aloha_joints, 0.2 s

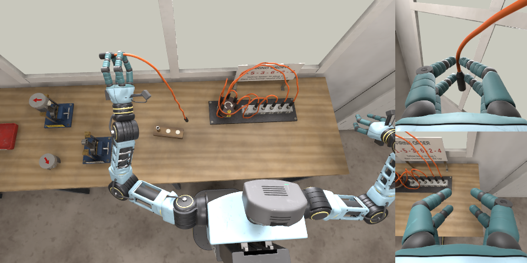R joints -27 65 76 115 85 -96 91, 386 -518 400, 70 0 -72, 0 -100 0, 32, tips 18 -24 131, 19 24 131, -19 24 131, -19 -24 131. L joints 46 61 7 115 35 -39 41, 513 407 713, 86 1 50, 50 -19 -85, 3, tips 18 4 130, 19 -16 131, -19 -14 131, -19 12 130. Torso joints 770. Base. Camera 78 209 1306, 31 -4 -95, -6 -100 2
[0.810, 1.069, 0.127, 2.005, 0.609, -0.680, 0.720, 0.03, 0.018, 0.004, 0.130, 0.019, -0.016, 0.131, -0.019, -0.014, 0.131, -0.019, 0.012, 0.130, -0.470, 1.137, 1.332, 2.016, 1.475, -1.681, 1.588, 0.29, 0.018, -0.024, 0.131, 0.019, 0.024, 0.131, -0.019, 0.024, 0.131, -0.019, -0.024, 0.131, 0.770, 0.000, 0.000, 0.000]

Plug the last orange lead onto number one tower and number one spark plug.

[0.850, 1.036, 0.089, 2.043, 0.552, -0.732, 0.752, 0.00, 0.019, -0.030, 0.102, 0.019, 0.034, 0.086, -0.019, 0.034, 0.088, -0.019, -0.034, 0.087, -0.470, 1.136, 1.332, 2.015, 1.475, -1.681, 1.587, 0.29, 0.018, -0.024, 0.131, 0.019, 0.024, 0.131, -0.019, 0.024, 0.131, -0.019, -0.024, 0.131, 0.770, 0.000, 0.000, 0.000]
